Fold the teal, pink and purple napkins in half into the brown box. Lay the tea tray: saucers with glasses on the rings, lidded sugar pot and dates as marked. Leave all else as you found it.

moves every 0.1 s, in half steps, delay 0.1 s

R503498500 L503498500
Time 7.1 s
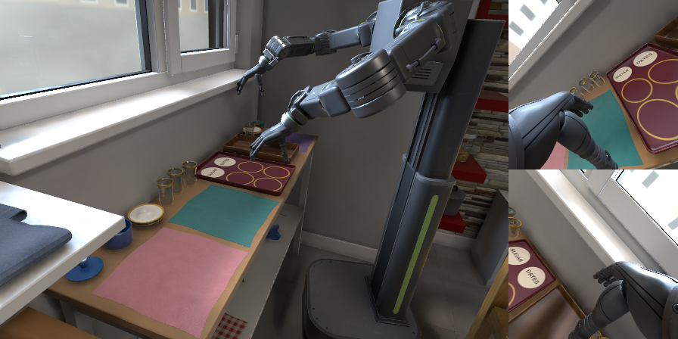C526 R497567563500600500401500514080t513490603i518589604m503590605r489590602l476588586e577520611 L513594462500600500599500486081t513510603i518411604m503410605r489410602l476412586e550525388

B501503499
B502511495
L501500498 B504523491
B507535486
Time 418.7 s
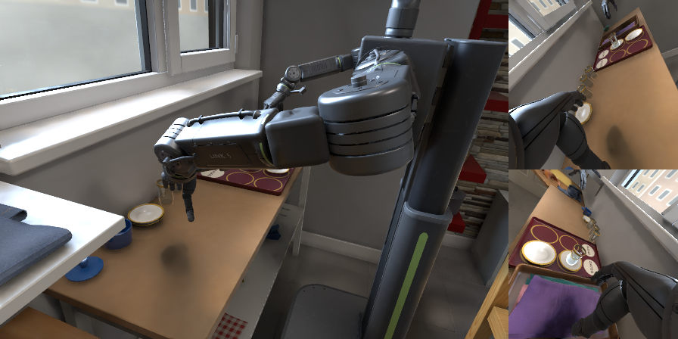C526 R521594560500600500418500443070t513498605i520580606m506581605r492534555l482533550e610530576 L464594392500600501531500405081t513531589i517390590m503393593r489392590l472399575e529528332

L502500501500498500500t500500501i500501501m500498499r501498499l502496495
L500500503500496500500
L497504508500490500500t500497503i500504503m500504503r500503503l501501502
L491508515500482500500i500502501m500501501
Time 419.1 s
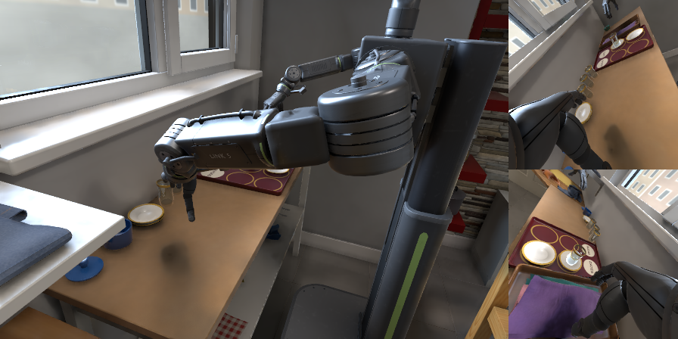C526 R521594560500600500418500443070t513498605i520580606m506581605r492534555l482533550e610530576 L464594392500600500533500406081t513530591i517392591m503391592r489390589l474396571e529528332

L486512522500472500500t500499500m500501501r500501501l500500501
L481516531500464500500t500497503i501504504m500505504r500505504l501503503
L479518534500458500500t500493506i501508507m500505504r500506504l501504505
L478520538499454502500t500491507i500504504m500505504r500506504l501505505
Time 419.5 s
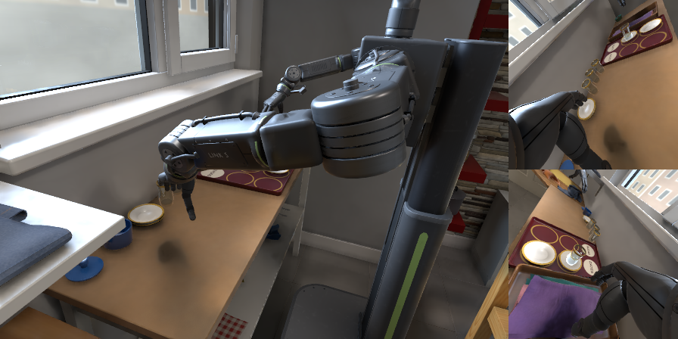C526 R521594560500600500418500443070t513498605i520580606m506581605r492534555l482533550e610530576 L461597396501600500548500412081t513526594i518396595m503396596r489396593l476400576e527529333

L478520538499454502500t500491505i500507504m500505503r500506504l501505505
L475520539500454503500t500493503i500507504m500505503r500505503
L476520540502454501500t500495503m500508506r500508505l500504504
L475520539503454502500t500495503i500505503m500509506r500505503l500504503
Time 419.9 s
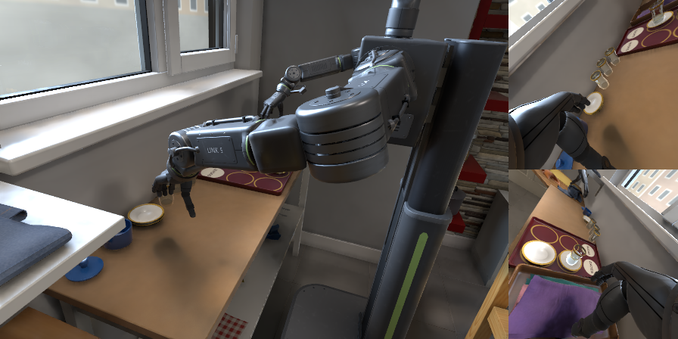C526 R521594560500600500418500443070t513498605i520580606m506581605r492534555l482533550e610530576 L457601403501600500570499429081t513515601i518405601m503403602r489404599l476406581e523532335

L476520540502454504500t500495503i500506504r500507504l500507505
L476520540504456508500t500494503m500506503l500504503
L476522540504458511500t500494502i500508503m500506501r500508502l500505503
L476522540506460515500i500505502m500506500r500504501l500504502
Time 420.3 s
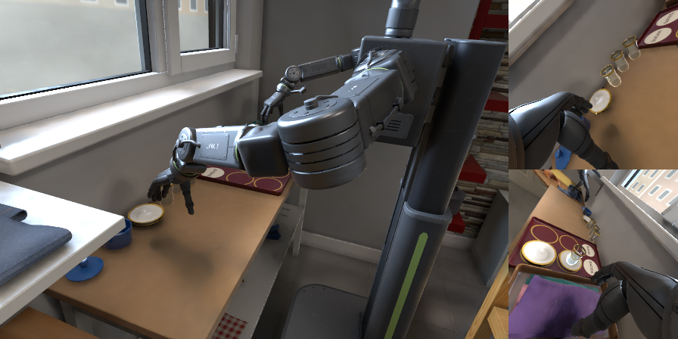C526 R521594560500600500418500443070t513498605i520580606m506581605r492534555l482533550e610530576 L454604408498600501583502444081t513509604i518411604m503411605r490411602l476411585e518537339

L479524540506462518500t500493501i500508501m500509500r500506500l500506504
L479524540508462519500t500492500i500506500m500505500r500505500l500505503
L481526541508462519500t500494500i500509500m500505500r500508500
L480526542508464519500t500495500i500504500m500505500r500505500l501504502
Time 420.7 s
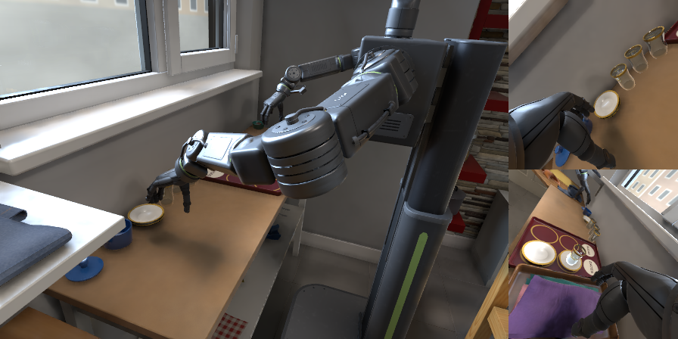C526 R521594560500600500418500443070t513498605i520580606m506581605r492534555l482533550e610530576 L450608414489599503592511462069t513501604i518421605m504419605r490418602l476418589e514543343

L478524541508464519500t500494500i500505500m500509500r500508500l501508503
L479524540508466522500i500505500m500505500r500505500l500506502e474550543
L479526537508470522500t500495500i500505500m500505500r500505500l500506501
L479526534507476523500t500495500i500505500m500505500r500505500l500505500
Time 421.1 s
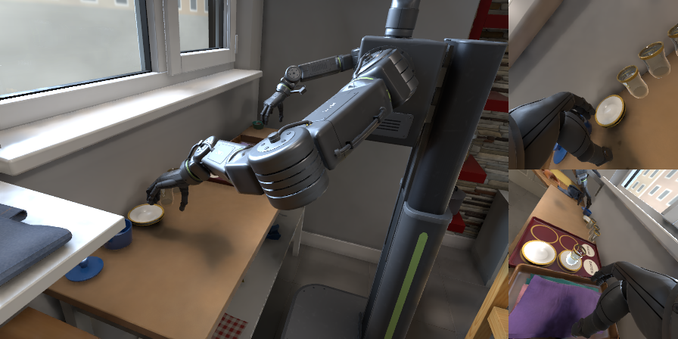C526 R521594560500600500418500443070t513498605i520580606m506581605r492534555l482533550e610530576 L446612421479598504596522480056t513495604i518427605m504426605r490426602l477426592e510551349

L478528531506482525500t500495500i500505500m500505500r500505500l500506500
L478528526505488526500t500495500i500505500m500505500r500505500
L477528523503490528500t500495500i500505500m500505500r500505500l500504500
L478528521503492525500t500496500i500505500m500505500r500505500l500503500
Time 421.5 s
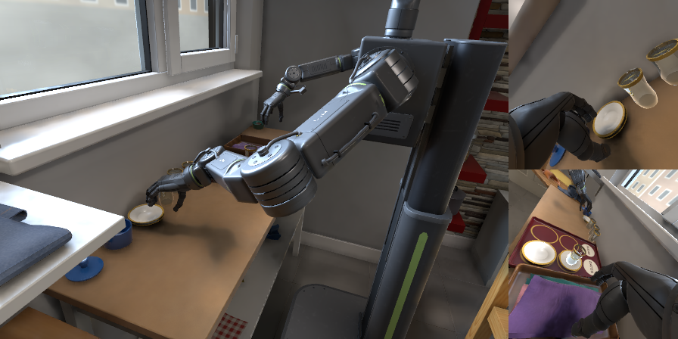C526 R521594560500600500418500443070t513498605i520580606m506581605r492534555l482533550e610530576 L442616425466594504593535489044t513489604i518433605m504433605r490432602l477432591e509558355

L481524518503494522500t500496500m500504500r500504500l500503500
L486518515502496517500m500501500
L493512509501498511500t499500500m500501500
Lt500498500i500502500m500501500
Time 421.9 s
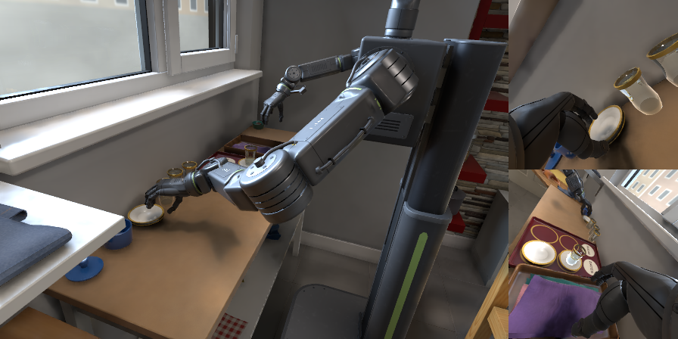C526 R521594560500600500418500443070t513498605i520580606m506581605r492534555l482533550e610530576 L439619428456590504589544492037t513486604i518436605m504436605r490436602l477435591e509563359

Lt501491498i500506499m500503499
Lt500499500i500501500m499500500
Li500498500m500499500
hold
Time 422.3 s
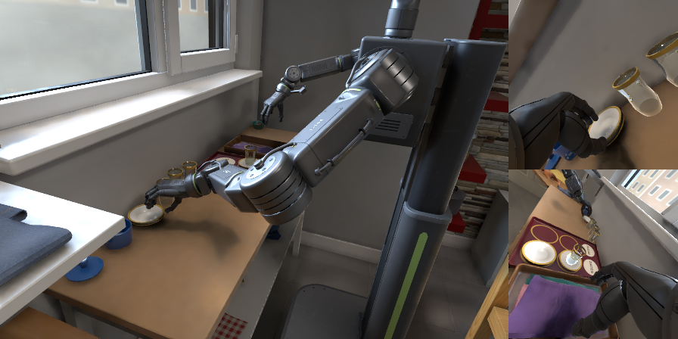C526 R521594560500600500418500443070t513498605i520580606m506581605r492534555l482533550e610530576 L439620428455589504589545492033t513483604i518438605m503437605r490436602l477435591e509564360

hold
hold
hold
L500498497
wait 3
L501504498
L501508498
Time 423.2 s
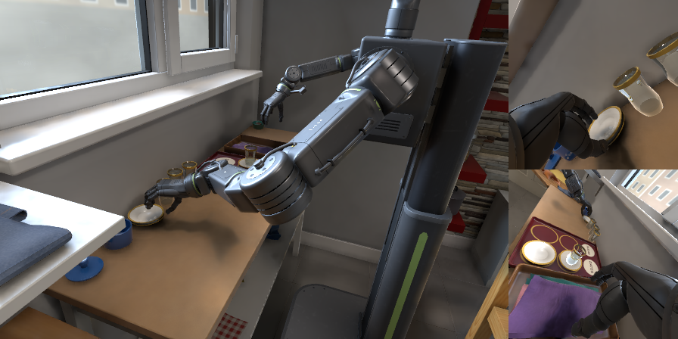C526 R521594560500600500418500443070t513498605i520580606m506581605r492534555l482533550e610530576 L438620428455589504589545492035t513484604i518437605m504436605r490436602l477435591e509564360

L500516497
L498522499499500502500
L498528499
L498528499t500498500i500502500m500502500r500502500l500502500
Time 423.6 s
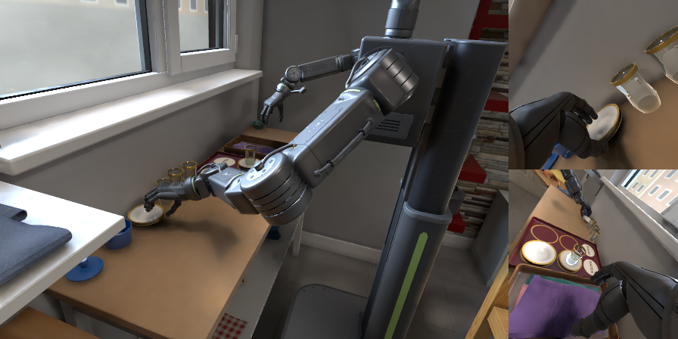C526 R521594560500600500418500443070t513498605i520580606m506581605r492534555l482533550e610530576 L438623428455589504589545492035t513484604i518437605m504436605r490436602l477435591e509565361

L500524500t500496500m500501500
L498518499t500498500m500502500r500502500l500503500
L498512499m499500500r500504500l500503500
L498508499t500495499i500503500m500502500r500506500l500505500
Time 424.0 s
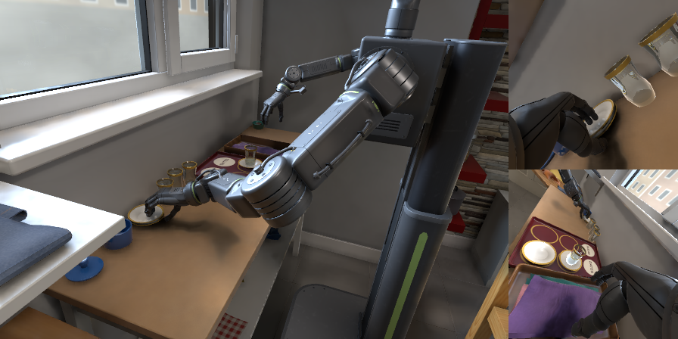C526 R521594560500600500418500443070t513498605i520580606m506581605r492534555l482533550e610530576 L438626428455589504589545492031t513482604i518439605m503438605r490440602l477439591e509567362

L500506500502500501500t500499500i500502500r500502500l500502500
Lt500496500i500504500m500505500r500504500l500504500
L501502498i500504500
L502502497t500497500i500504500m500505500r500505500l500504500
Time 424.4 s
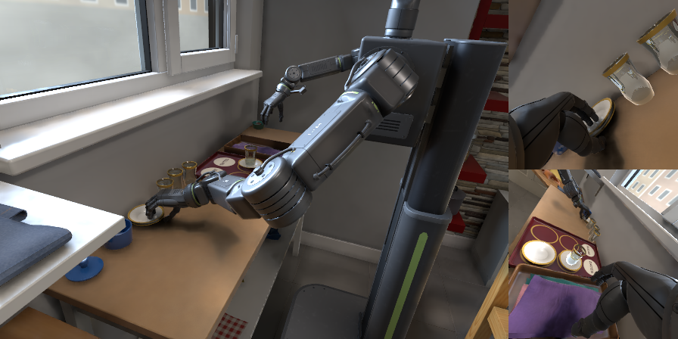C526 R521594560500600500418500443070t513498605i520580606m506581605r492534555l482533550e610530576 L437627428454589504588546492023t513478604i518443605m503442605r490444602l477443592e510568362

Lt500496500i500505500m500505500
L504502498r499500500
Lt500497500i500502500m500501500r500501500
Lt500496499i500501499l500504500
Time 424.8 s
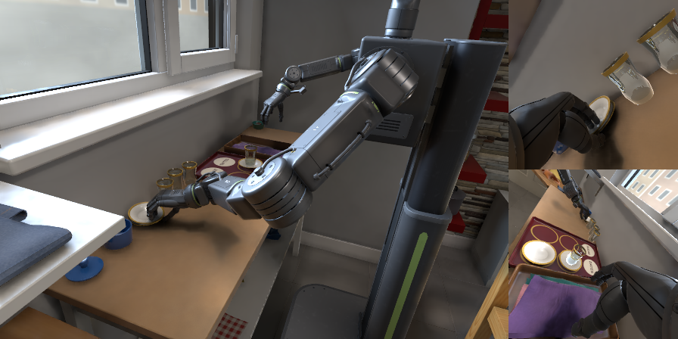C526 R521594560500600500418500443070t513498605i520580606m506581605r492534555l482533550e610530576 L438627428454589504588546492016t513474604i518447605m503446605r489445602l477445592e510568362

Li500501499
Lr500502499
hold
Li500501500
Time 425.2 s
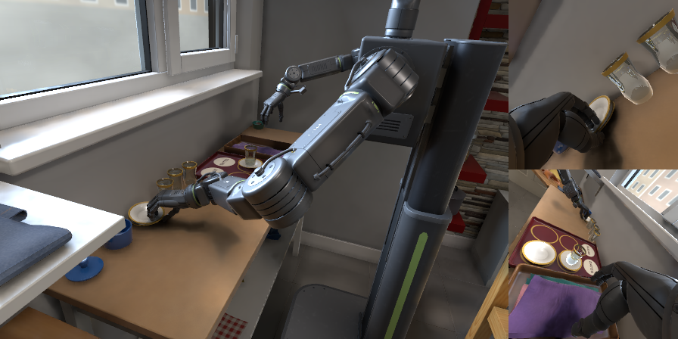C526 R521594560500600500418500443070t513498605i520580606m506581605r492534555l482533550e610530576 L438627428454589504588546492014t513473604i518447604m503445605r490446602l476449592e510568362

Lr500501500
hold
hold
hold
L501502498
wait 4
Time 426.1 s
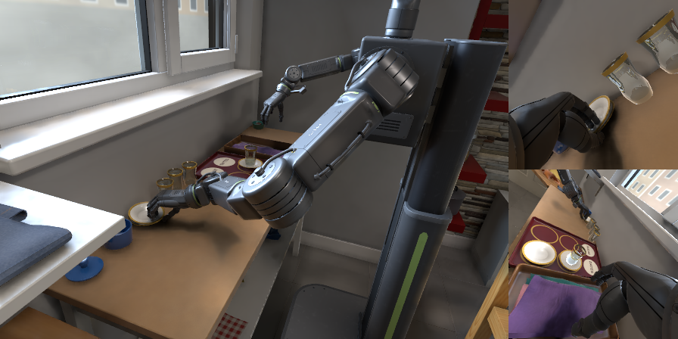C526 R521594560500600500418500443070t513498605i520580606m506581605r492534555l482533550e610530576 L438628428454589504588546492014t513472604i518447605m503445605r490446602l476449592e510568362

hold
Lt500497500i500502500m500502500l500501500
hold
L501500498t500498499m500502499
Lm500502499r500501500
hold
hold
Lt500498500m500501500
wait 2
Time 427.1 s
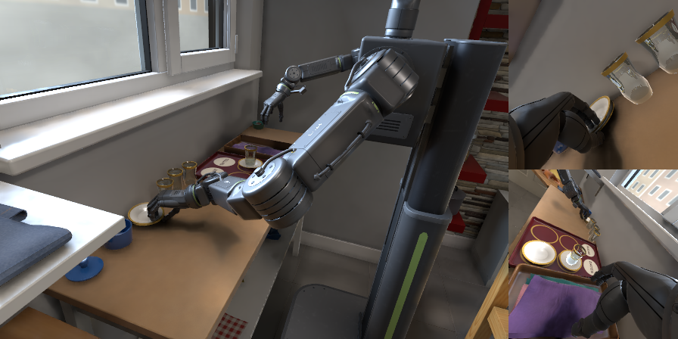C526 R521594560500600500418500443070t513498605i520580606m506581605r492534555l482533550e610530576 L438628428454589504588546492013t513472604i518448605m503446605r490447602l476450592e510568362

hold
Li500502499
hold
hold
Lm500502499
hold
Li500502500
hold
hold
Lm500501500
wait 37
Li500503499
hold
hold
Li500502500
hold
hold
Li500502499
hold
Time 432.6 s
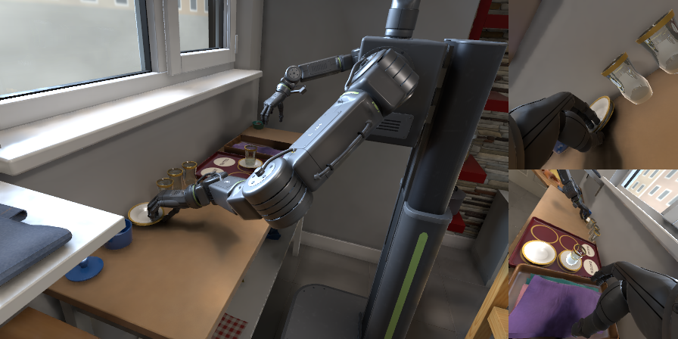C526 R521594560500600500418500443070t513498605i520580606m506581605r492534555l482533550e610530576 L438628428454589504588546492013t513472604i518448605m503446605r490447602l476450592e510568362

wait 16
L502500497
L505500496
L509498495500500497500
L516498492
L523498490
L527498488t501497499m500503499l501501500
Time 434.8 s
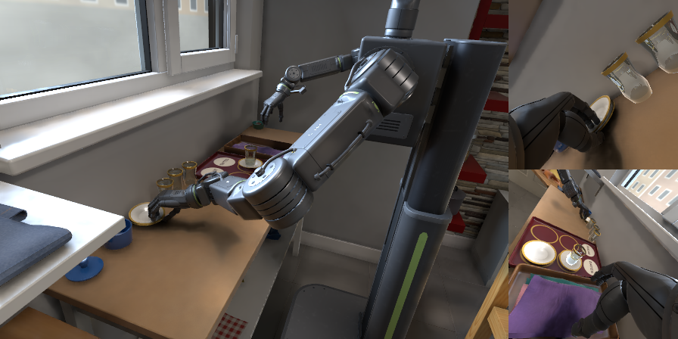C526 R521594560500600500418500443070t513498605i520580606m506581605r492534555l482533550e610530576 L439627428455589504589545492013t513472604i518448605m503446605r489447602l476450592e511568361

L530498488e507492485
L530500488i500502500m500502500e507492485
L531500489r500501500
L531500489
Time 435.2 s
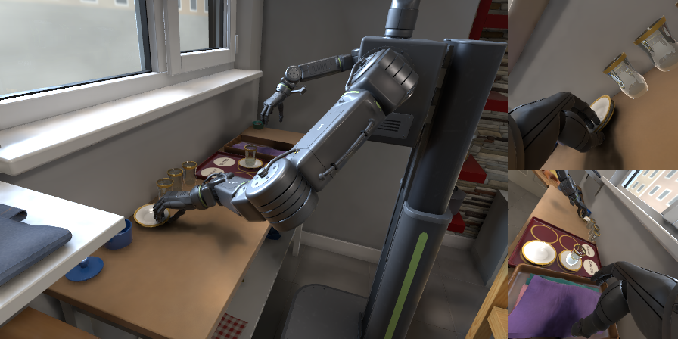C526 R521594560500600500418500443070t513498605i520580606m506581605r492534555l482533550e610530576 L443627426455589504589545492012t513472604i518448605m503446605r490447602l477451591e512567359

L533500487i500502499
L533500487
L533500487r500502499
L530500488t500496499
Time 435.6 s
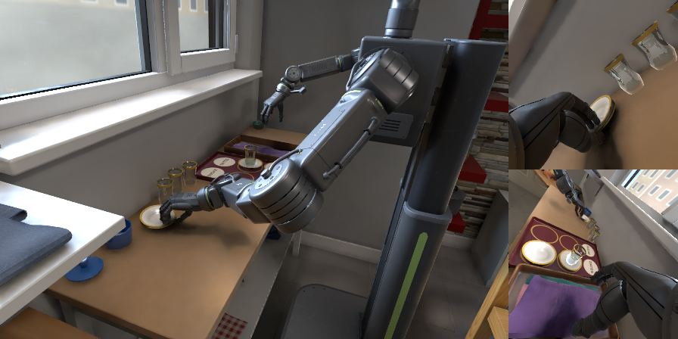C526 R521594560500600500418500443070t513498605i520580606m506581605r492534555l482533550e610530576 L449627424455589504589545492012t513472604i518449605m503446606r489447602l477451591e514566356

L526500490
L522500492r500501500
L515500494
Lm500503499
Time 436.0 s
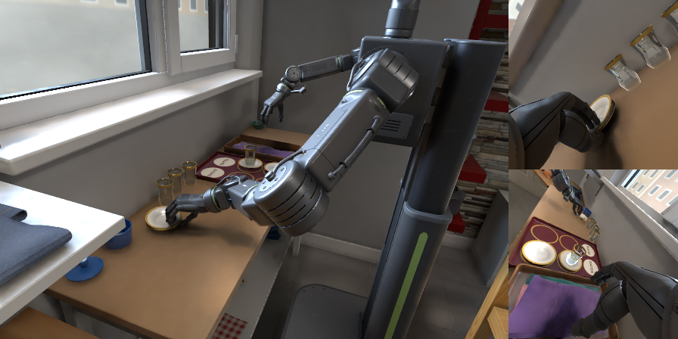C526 R521594560500600500418500443070t513498605i520580606m506581605r492534555l482533550e610530576 L452627423455589504589545492012t512472604i518449605m503446606r489447602l477451591e515566354

Lm500503499
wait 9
Lt501497499
L501498498t501500500i500499500m500501499r500499500l499497500
Lt501504501i500496501m500499500r500498500l500493500
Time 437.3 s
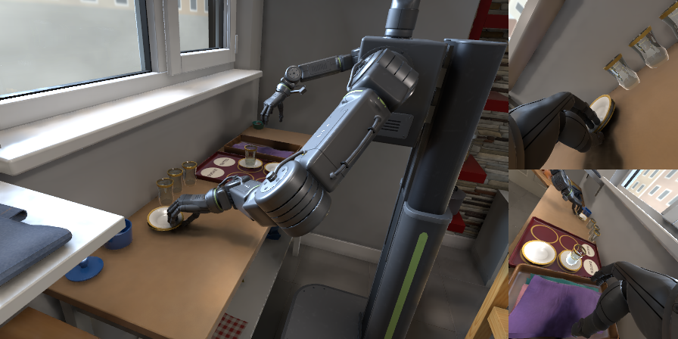C526 R521594560500600500418500443070t513498605i520580606m506581605r492534555l482533550e610530576 L452627423455589504589545492013t512472604i518449605m503446606r489447602l477450592e515566354

L498496499t500505501i500496501m500498500r500497500l500492500
Lt500508501i500493501m500494500r500494500l500491500
L498494499t500503500i500498500m500498500r500498500l500497500
L500492500t500506500i500494500m500494500r500494500l500494500
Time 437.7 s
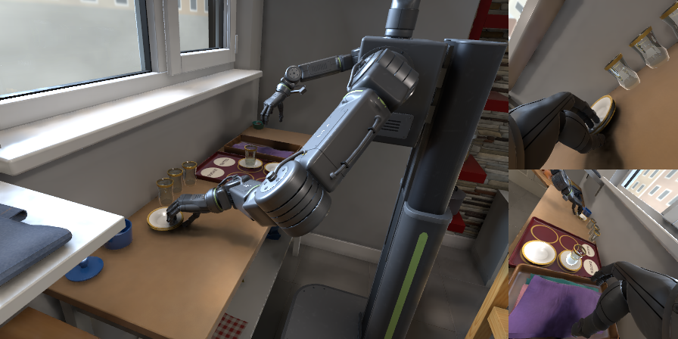C526 R521594560500600500418500443070t513498605i520580606m506581605r492534555l482533550e610530576 L452627423455589504589545492023t512478605i518443606m503442606r489442602l477441592e515565354

L503488500502500501500t500501500i500499500m500500499r500499500l500499500
L503482500t500506500i500494500m500495500r500494500l500494500
L500474500t500501500i500499500m500499500r500499500l500499500
L499468502500500500500t500506500i500494500m500494500r500494500l500494500
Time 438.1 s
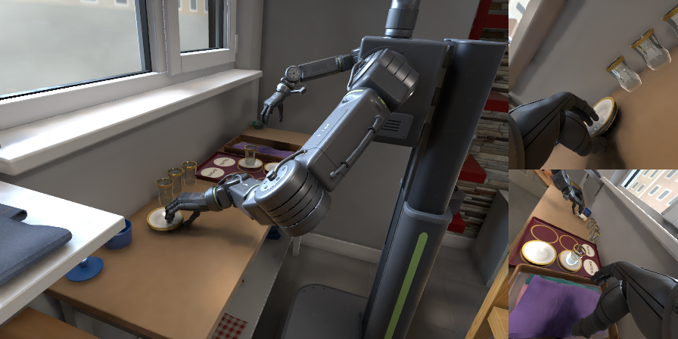C526 R521594560500600500418500443070t513498605i520580606m506581605r492534555l482533550e610530576 L452625423455589504589545492032t512483605i518438606m503438605r489437603l477436592e515565353

L496466502500500497500t500502500i500499500m500499500r500499500l500499500
L494472501498504493500t500507500i500494500m500494500r500494500l500494500
L490480500496510489500t500501500i500499500m500499500r500499500l500499500
L487488500495514484500t500506500i500494500m500494500r500494500l500494500
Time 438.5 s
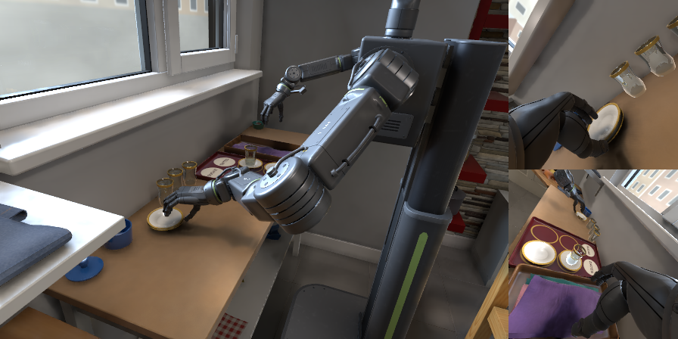C526 R521594560500600500418500443070t513498605i520580606m506581605r492534555l482533550e610530576 L451620423457590504590543490041t512488605i518434606m503434605r489433603l477432592e514562352

L486494502495518481500t500501500i500499500m500499500r500499500l500498500
L483496502494520478500t500507500i500494500m500494500r500494500l500494500
L484500501494520478500t500502500i500498500m500498500r500498500l500499500e481468498
L483500502494520478500t500507500i500493500m500493500r500493499l501495499
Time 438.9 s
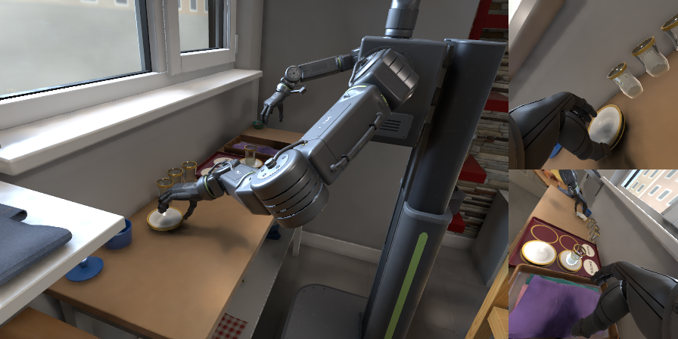C526 R521594560500600500418500443070t513498605i520580606m506581605r492534555l482533550e610530576 L449620424466594505592534481049t512492605i518430606m503430605r489429603l476426592e512558352

L483500502493520477500t501503500i500497500m500497500r500497499l501498499
L483500502493520477500t501508500i500492500m500492500r500493500l500494498
L484500501493520477500t500504500i500496500m500496500r500497500l500497499
L484500501493520477500t500508500i500492500m500492500r500492500l500494497
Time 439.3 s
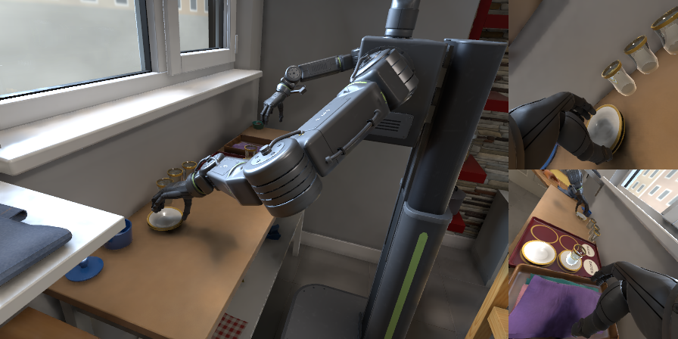C526 R521594560500600500418500443070t513498605i520580606m506581605r492534555l482533550e610530576 L447621424479598504593521471063t513498605i518423606m503423605r489423602l477422591e509554352

L484500501493520477500t500504500i499496500m500496500r500496500
L483498502494520478500t500508499i499493499m500492500r500492500l500493497
L483498502494520478500t500504499i500497499m500496500r500496500l499495497
L486500502496518479500t500508498i500493498m500491499r500491499l500495497
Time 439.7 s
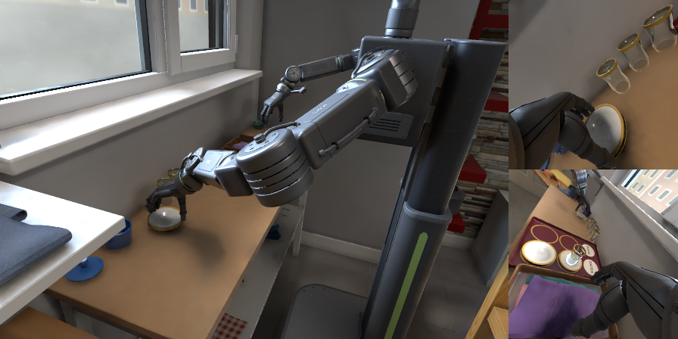C526 R521594560500600500418500443070t513498605i520580606m506581605r492534555l482533550e610530576 L445621424491600502591509460078t512506605i517415605m503415606r489415602l477418589e506551354

L489502501497514485500t500512495i500489495m500488496r500488496l499488493
L494504501t500514493i500486492m500486493r501489495l499485489
L497504500499504494500i500489493r500492495
L500504500500502497500t499505497i500494496r500495496
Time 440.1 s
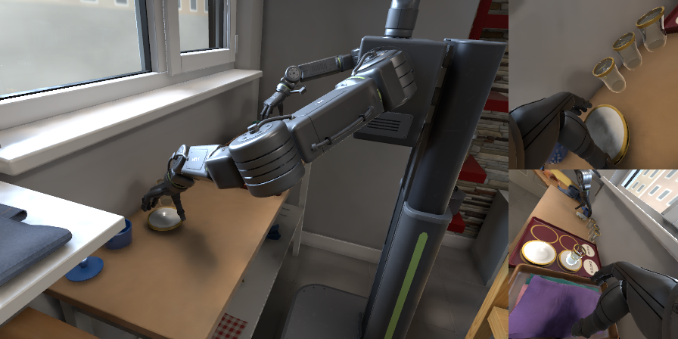C526 R521594560500600500418500443070t513498605i520580606m506581605r492534555l482533550e610530576 L443622425500600500588500453081t512521598i518401599m503401600r490402598l477405581e504549356

Li500498498l499497497
Lt500501499r500498499l499497498
Lt500500499
Lt501500499
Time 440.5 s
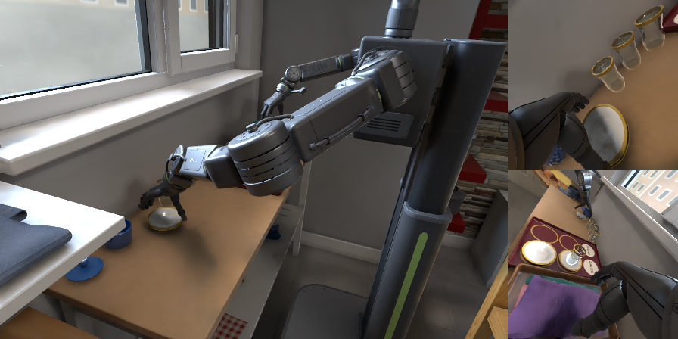C526 R521594560500600500418500443070t513498605i520580606m506581605r492534555l482533550e610530576 L443622425500600500588500453081t512522597i518400597m503399598r489399595l476403579e504549356

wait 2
L501500498
L503504500t500499501i500499500r500501501
L502508501t500496502i500501501m500501501
L500512503t500499501l500501501
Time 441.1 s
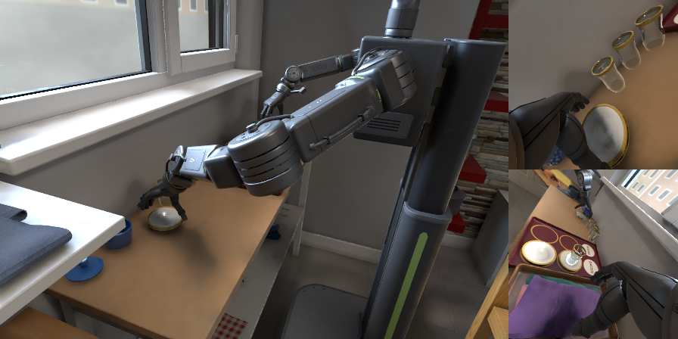C526 R521594560500600500418500443070t513498605i520580606m506581605r492534555l482533550e610530576 L443623425500600500588500453081t513521597i518399597m503399599r489399596l476402578e504550356

L499514502499500502500t500497501i500502501
L499516502t500501500
L499514502
L500510500
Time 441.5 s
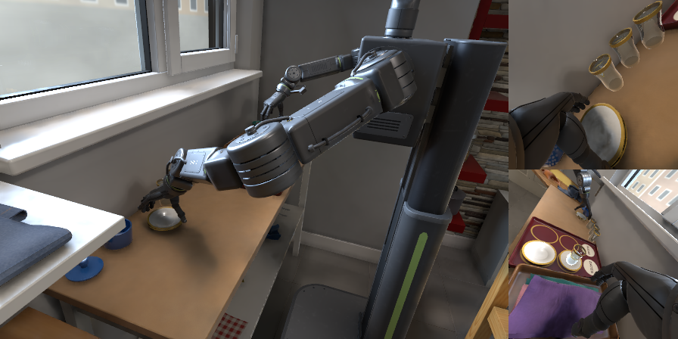C526 R521594560500600500418500443070t513498605i520580606m506581605r492534555l482533550e610530576 L443625425500600500588500453081t513520598i518401598m503400599r489399596l476403579e503551358

L502506501
hold
hold
hold
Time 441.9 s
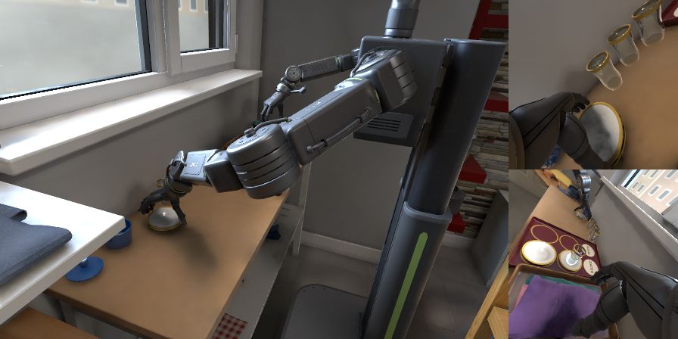C526 R521594560500600500418500443070t513498605i520580606m506581605r492534555l482533550e610530576 L443626426500600500588500453081t513521598i518401598m503400599r489399596l476403579e503552358

Lt500498501i500502502m500503502r500504502l500503502
Li500501500m500501500
Lt500493503i500503502m500503501l500502502
Lt500498501i500501501m501500500
Lt500498501i500503502m500501501
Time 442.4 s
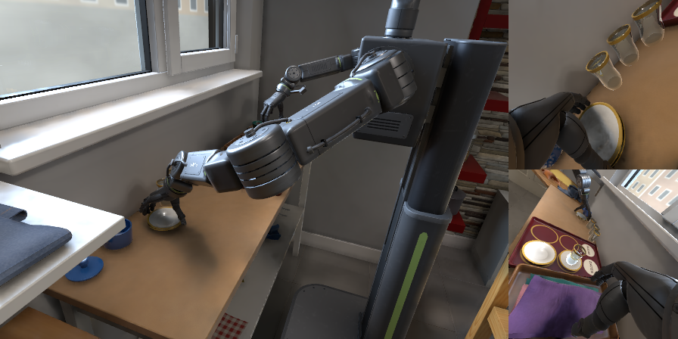C526 R521594560500600500418500443070t513498605i520580606m506581605r492534555l482533550e610530576 L443626426500600500588500453081t513516600i517403600m503402600r489403598l476405581e503552358

Lt500503499i500501501m500501501
Lt500500499i500503501r500503502l500503502
Lt500495502i500505502m500502501r500507504l500506504
Lt500496502i500506503m500505502r500504502l500507505
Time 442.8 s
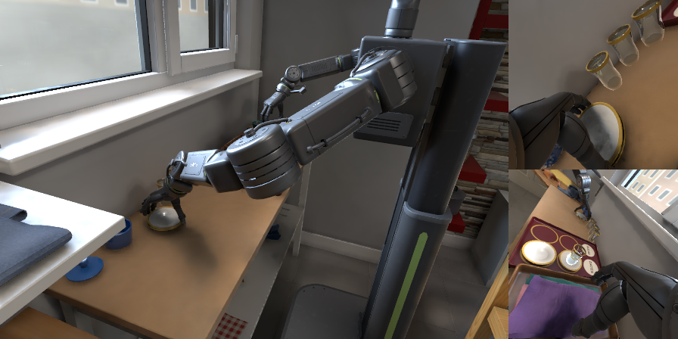C526 R521594560500600500418500443070t513498605i520580606m506581605r492534555l482533550e610530576 L443626426500600500588500453081t513515600i517408602m503404602r489408601l476410584e503552358

Lt500497502m500505503r500505502l500504503
Li500501501m500504503r500504501l501503502
Lt500497502i500499499m500504502l501503502
Lm500505501r500506500l500503502
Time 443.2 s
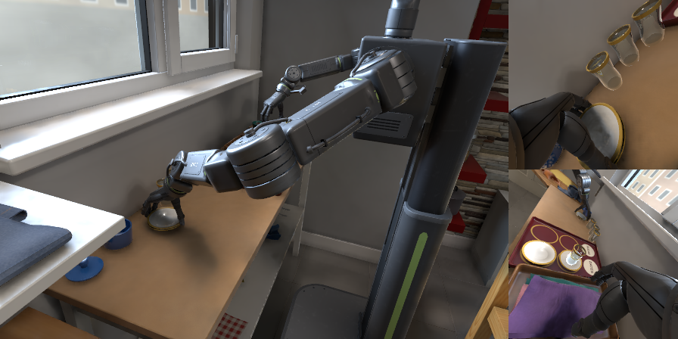C526 R521594560500600500418500443070t513498605i520580606m506581605r492534555l482533550e610530576 L443626426500600500588500453081t513513602i518408603m503409605r490412602l477414587e503552358

Lt500499500i500502501m500501500r500503500l500501501
L501500498t500494501i500504502m500502500r500501500
Lt500489503i500507503m500503501r500502501
Lt500486503i500508503m500504501r500503501
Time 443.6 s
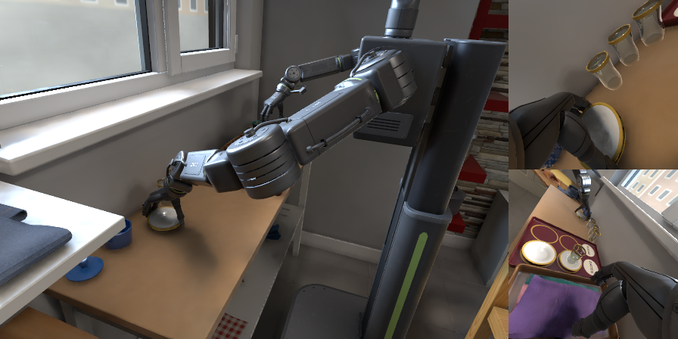C526 R521594560500600500418500443070t513498605i520580606m506581605r492534555l482533550e610530576 L443626426500600500588500453081t513512603i518409603m503410605r489413602l476415588e503552358

hold
Lt499486503i499508503m500505501
hold
hold
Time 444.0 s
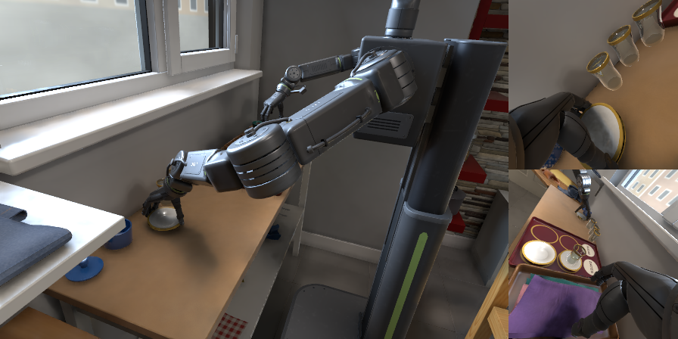C526 R521594560500600500418500443070t513498605i520580606m506581605r492534555l482533550e610530576 L443626426500600500588500453081t513511603i518409604m503411605r489413602l476415588e503552358

L501500498m501504501
L502498497
L502494497
L502492497
L502492497t500485504i500511503m500507500l500503501
L501492498t501489503i500510503m500506500l500504502
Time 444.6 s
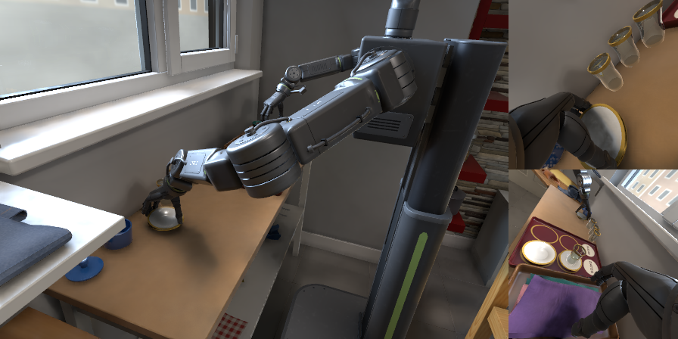C526 R521594560500600500418500443070t513498605i520580606m506581605r492534555l482533550e610530576 L443625426500600500588500453078t512503605i517412605m504413606r489415602l476416588e503551358

L501492498t501491502i500510502m500506500
L501490498t500494501r500501500l500502501
hold
Lt500498500i500502500m500501500l500502501
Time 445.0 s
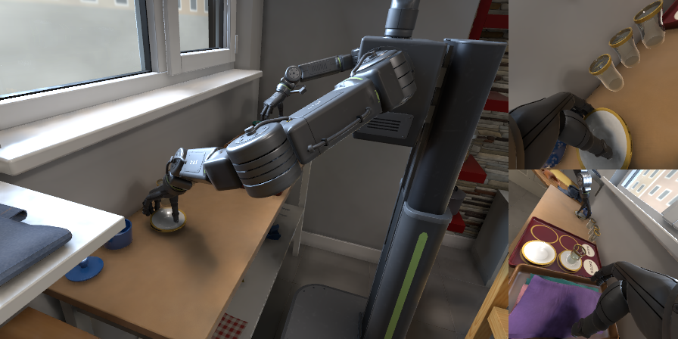C526 R521594560500600500418500443070t513498605i520580606m506581605r492534555l482533550e610530576 L443624426500600500588500453059t513492607i518422607m504420606r489416603l476420590e503551357

Li500502500
Lm500501500r500501500
Lt500499500
Li500501500m500501500
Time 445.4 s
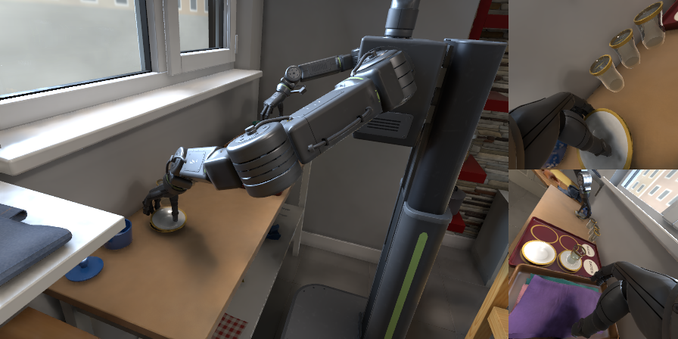C526 R521594560500600500418500443070t513498605i520580606m506581605r492534555l482533550e610530576 L443624425500600500588500453055t513490607i518424607m504421606r489418602l476421590e503550357

Lt500499500r500501500
Li500501500
Lt500499499i500501500m500501500l500501500
Lr500501500
Lt500503499i500499500
Lt500514498i500494499m500497500l501497499
Lt500517498i500489498m500493499r500496500l500494498
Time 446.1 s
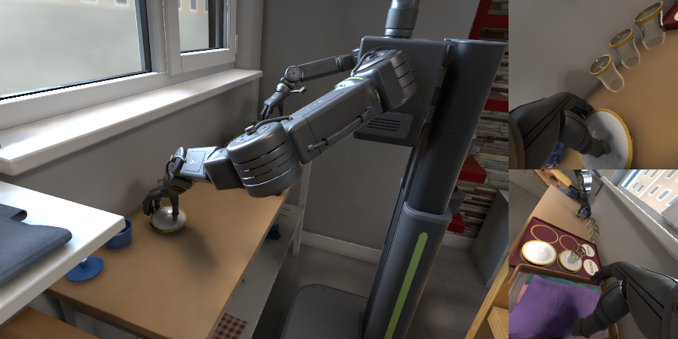C526 R521594560500600500418500443070t513498605i520580606m506581605r492534555l482533550e610530576 L443624425500600500588500453059t513493606i518422607m504421606r489419602l477421590e503550357

Li500492498l500494498
L504498498t500508499i500495499m500494500r500495500l500495497
L504496498t500506498i500496499m500494500r500495500l500495497
hold
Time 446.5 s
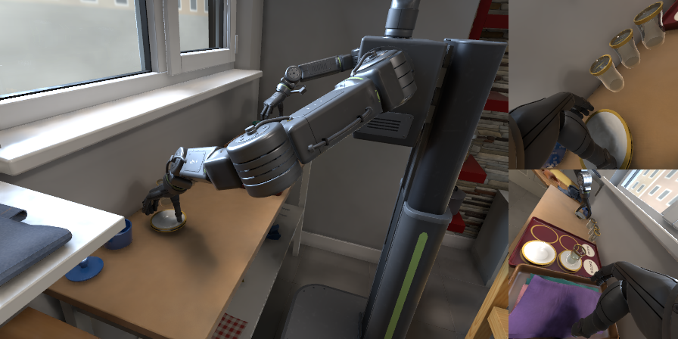C526 R521594560500600500418500443070t513498605i520580606m506581605r492534555l482533550e610530576 L443623425500600500588500453081t513507604i518414605m504414605r489413603l477415587e503550357

L504494498t500506498i500495498m500494498r500494498l500494497
L505492496t500504498r500496498l500496498
Lt500507496i500493496m500493496r500493496l500494496
L507494498t499505497i500497498m500497498r500497498l500498498
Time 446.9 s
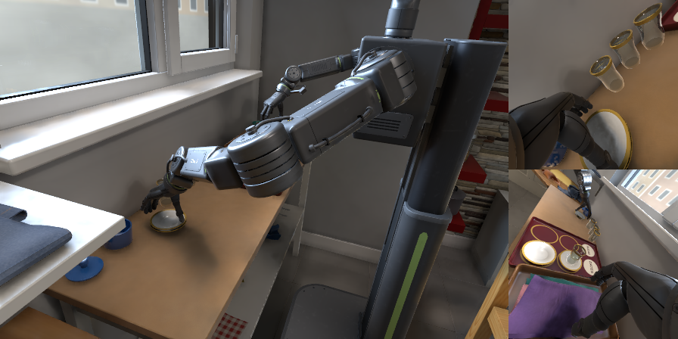C526 R521594560500600500418500443070t513498605i520580606m506581605r492534555l482533550e610530576 L443623425500600500588500453081t513515601i518407602m503406603r489406600l476408583e504550356

Lt499507496i500493495m500493495r500493495l500494495
Lt500506496i500494496r500494496
Lt500504497
L501498498t500504497i500496497m500496498r500496498l500497497
